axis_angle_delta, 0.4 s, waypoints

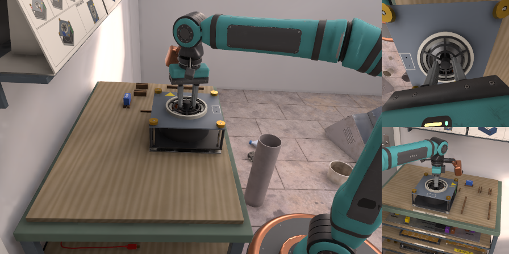R 575 -185 131, 0 0 -100, 95 31 0, 31. Camera 528 585 560, 3 -83 -56, -99 -8 7

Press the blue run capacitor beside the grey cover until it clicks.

position: 1.5 -0.7 3.2; rotation: 0.24 -0.09 -0.97 0.4; gripper: 3.7
